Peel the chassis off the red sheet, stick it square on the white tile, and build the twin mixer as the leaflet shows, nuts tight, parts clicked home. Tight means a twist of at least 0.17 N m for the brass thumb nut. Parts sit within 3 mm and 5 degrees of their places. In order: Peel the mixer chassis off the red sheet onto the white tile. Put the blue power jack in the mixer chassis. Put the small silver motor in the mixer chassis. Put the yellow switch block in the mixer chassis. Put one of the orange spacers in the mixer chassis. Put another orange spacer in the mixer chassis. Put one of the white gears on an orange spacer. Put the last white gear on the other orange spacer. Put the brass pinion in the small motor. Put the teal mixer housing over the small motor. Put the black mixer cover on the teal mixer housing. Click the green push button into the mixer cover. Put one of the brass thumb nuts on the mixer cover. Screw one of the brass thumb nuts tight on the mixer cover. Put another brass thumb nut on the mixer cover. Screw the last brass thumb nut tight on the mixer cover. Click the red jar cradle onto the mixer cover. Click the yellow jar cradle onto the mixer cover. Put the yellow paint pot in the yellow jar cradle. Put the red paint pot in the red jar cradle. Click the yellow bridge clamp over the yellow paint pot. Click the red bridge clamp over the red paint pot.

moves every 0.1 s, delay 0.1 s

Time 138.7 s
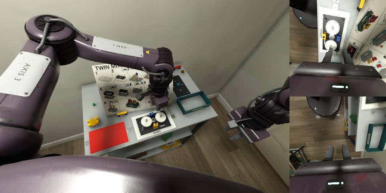C555 R586626289500600501469499595026e629541233 L513637330502600504462497592035e442542320 E509556

L463468523503492498500e465477491
L463468523503492498500e464483489
L463469523502492498500e466484487
L463468524503491497500e471481485
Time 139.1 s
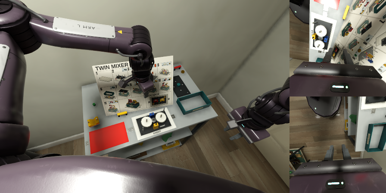C556 R586626289500600501469499595026e630541233 L497623341504599509450494586035e426531315 E509556

L462468524503491497500e473481483
L462469523503492498500e474487484
L462470523503492498500e476493485
L462472525503491497500e478495485
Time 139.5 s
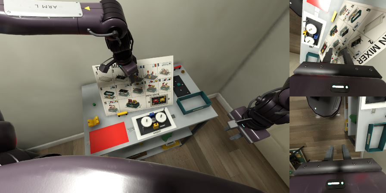C556 R586626289500600501469499595026e630541233 L481610352507599514439493579035e412524308 E509556

L459480527503490496500
L456488528503490496500
L454494528503490497500
L454496529503490496500
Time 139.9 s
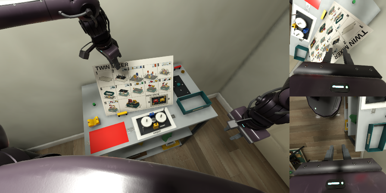C556 R586626289500600501469499595026e630541233 L463600365510598519428494569035e402524301 E509556

L455498529503490496500e488505492
L456500528503490496500e491505494
L458507527503491496500e492514498
L461519525503492496500e494518501
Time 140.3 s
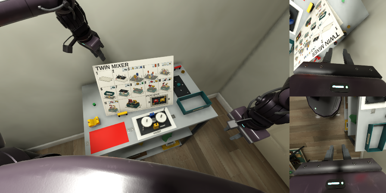C556 R586626289500600501469499595026e630541232 L444600378513596525418496557035e396527297 E509556

L468532521502493497500e498516503
L475541516502494497500e500516505
L485547509502496498500
L492549504
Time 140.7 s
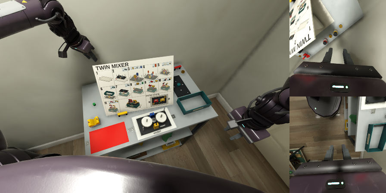C556 R586626289500600501469500595026e630541232 L429613388516594529412500547035e394534298 E509556

L498548501
L500547499
L501548498
L501550499e512521512
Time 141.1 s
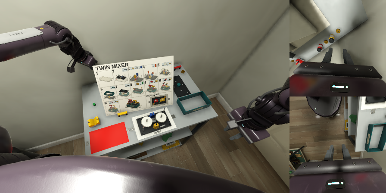C556 R586626289500600501469499595026e630541232 L427635390516594530411500546035e395543300 E509556

L501547499e514520511
L500541499e513522511
L500531498e511518508
L501521498e509512505
